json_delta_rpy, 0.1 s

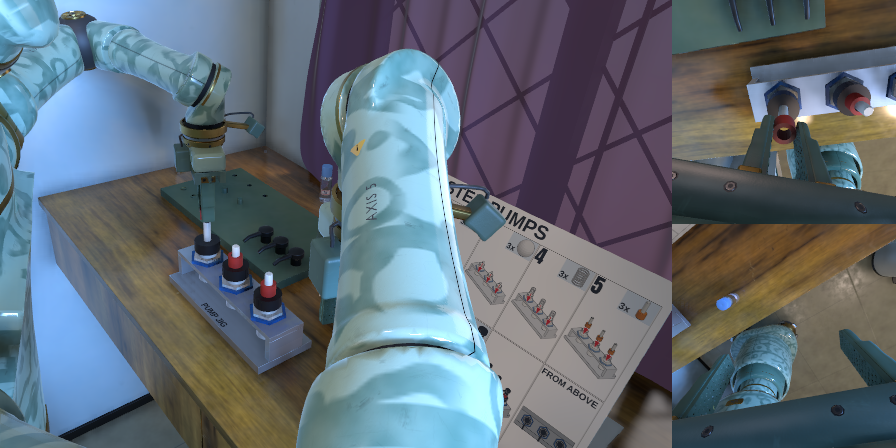R 441 -233 283, 0 0 -100, 0 -100 0, 110. L 413 270 157, 0 0 -100, -5 -100 0, 22. Base. Camera 259 -546 614, 37 78 -50, 92 -39 8

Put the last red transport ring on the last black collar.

{"left": {"position": {"x": -0.1, "y": 0.5, "z": -1.6}, "grip": 0.00}}
